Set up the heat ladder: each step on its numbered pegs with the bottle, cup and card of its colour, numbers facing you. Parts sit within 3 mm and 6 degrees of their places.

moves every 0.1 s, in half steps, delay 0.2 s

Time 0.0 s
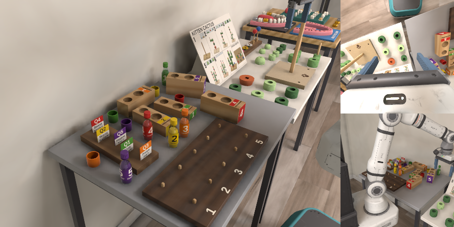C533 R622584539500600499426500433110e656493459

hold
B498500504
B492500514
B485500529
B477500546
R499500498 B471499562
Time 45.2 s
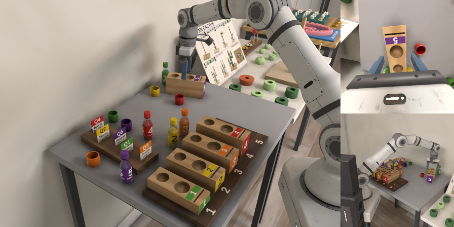C533 R519637537500600500474500404076e568552463

R502536499
R500526500
R500514500
hold
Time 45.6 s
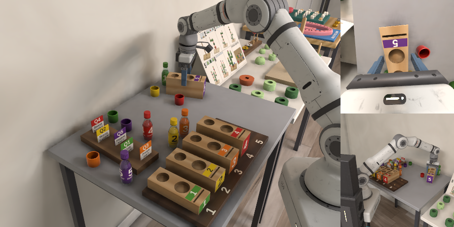C533 R520644537500600500473500404076e567554464

hold
R500500500500500500474
hold
hold
hold
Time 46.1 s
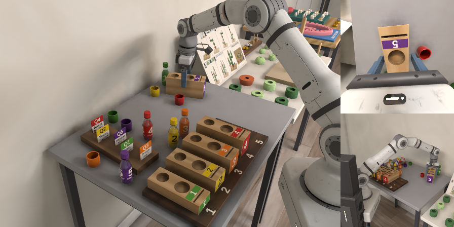C533 R520646537500600500473500404076e567555465

hold
hold
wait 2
R500486500500500500490
R501470497
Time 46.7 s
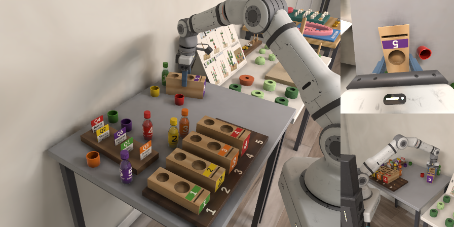C533 R520646537500600500473500404058e567555465

R504444491
R511428478503502501500
R523442450503506501500
R537468420500510500500
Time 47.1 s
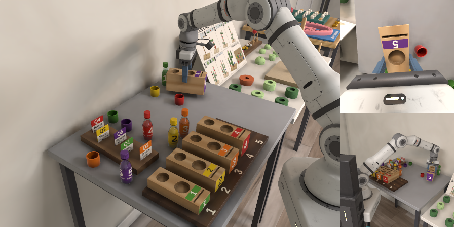C533 R520638536500600500473500404058e568552463

R548488396497514499500
R555494384497516499500
R556496378500516500500
R557496380500514500500
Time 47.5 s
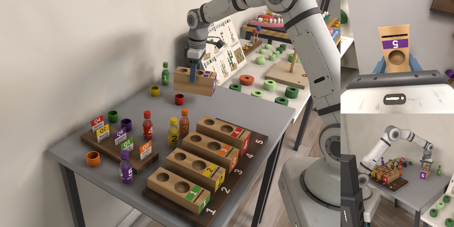C533 R529633518500600500465500406058e574537451

R555496381497514499500
R555496381497516499500
R555496381500516500500
R555496381500514500500
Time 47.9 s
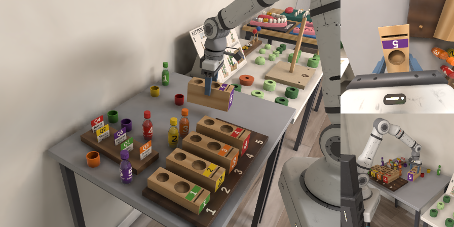C533 R541633493500600500455500411058e585523433

R552496387497514499500
R546498402497512499500
R531502434500508500500
R516504465500504500500
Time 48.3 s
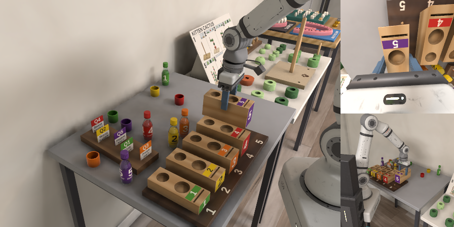C533 R553633468500600500445500416058e596515415

R505508488
R501512497
R500510500
R500504500
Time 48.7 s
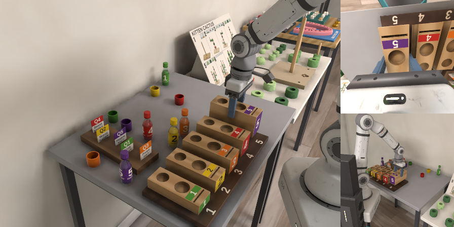C533 R556634461500600500443500418058e600513409

hold
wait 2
R500500500500502500500
R500504500
R500506500
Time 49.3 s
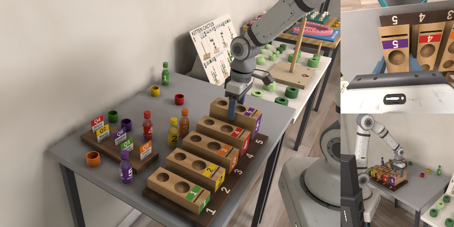C533 R556636461500600500443500418058e599513410

R500506500
R500508500
R500510500
R500510500
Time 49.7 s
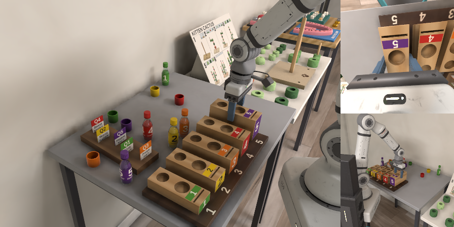C533 R556638461500600500442500418058e599514411

R500508500
R502504499
R502502499
hold
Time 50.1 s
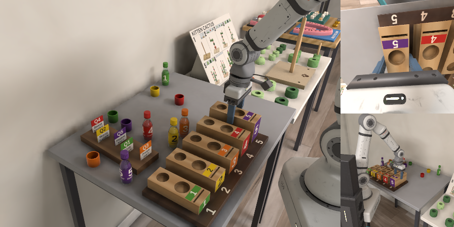C533 R556640461500600500442500418058e597514413

hold
R500502500500500500510
hold
hold
R500500500
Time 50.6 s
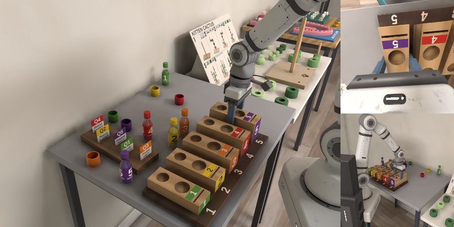C533 R557641461500600500442500418058e597514413

hold
hold
hold
hold
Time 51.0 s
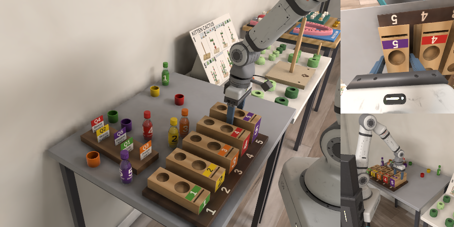C533 R557641461500600500442500418068e597514413

R500486500
R500468500
R499446498
R492434502
R468452508
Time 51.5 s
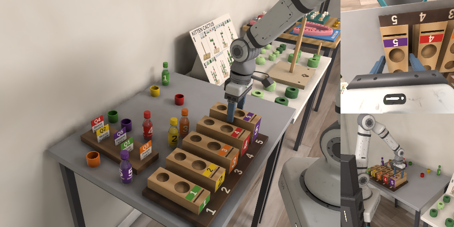C533 R557636461500600500442500418068e598514411

R438478514
R401496522
R377500528500500500487
R367502531
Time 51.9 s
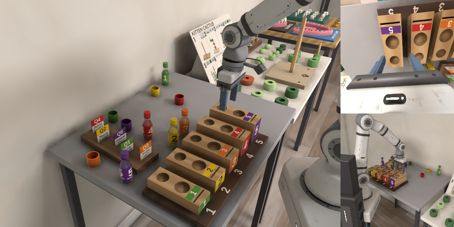C533 R547628463500600500442500418068e599513409

R364502530
R364504530
R364510532
R364518532
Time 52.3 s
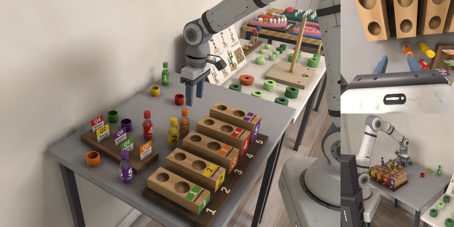C533 R523628468501600500442500418055e582519420

R364526532
R364534532501502502500
R365542532
R364546530
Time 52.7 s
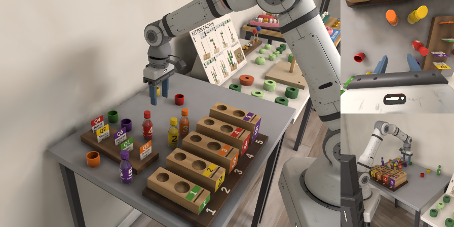C533 R490632476501600500442500418055e562531429

R367546531
R380542529
R403536526
R440528515
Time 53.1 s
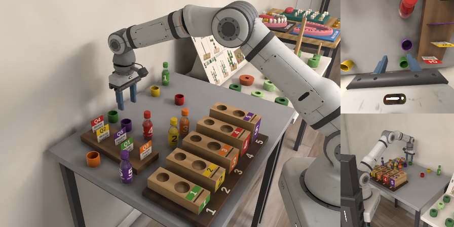C533 R461641482501600500441501419055e541554437

R472520508
R491508505
R499504503
R501502502
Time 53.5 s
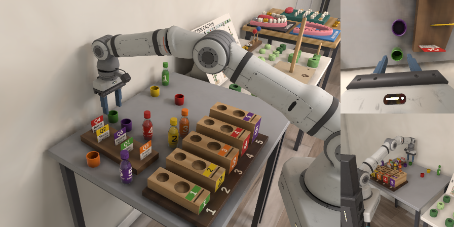C533 R450646484500600500442500419055e530573440

hold
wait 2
R500502500
R501508502
R501518502
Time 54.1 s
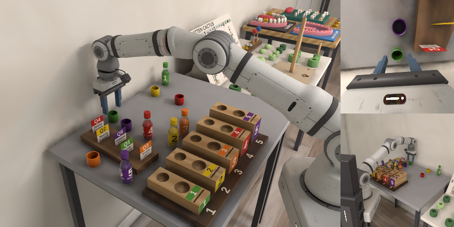C533 R450647484500600500442500419055e530574440

R501526502
R500530500
R500530500
R500520500
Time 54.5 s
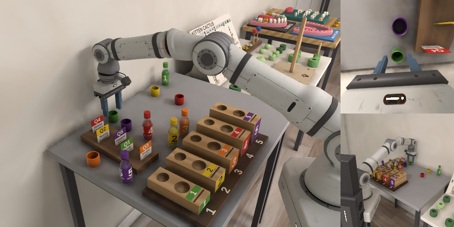C533 R450649485500600500442500419055e530575441

R500510500
hold
hold
R500500500500500500481
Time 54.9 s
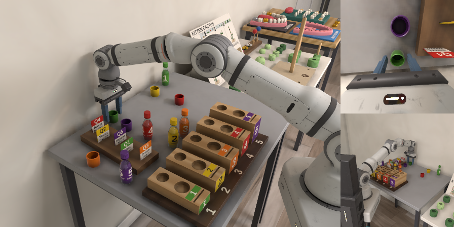C533 R450655485500600500441500419055e529576441

hold
hold
hold
hold
hold
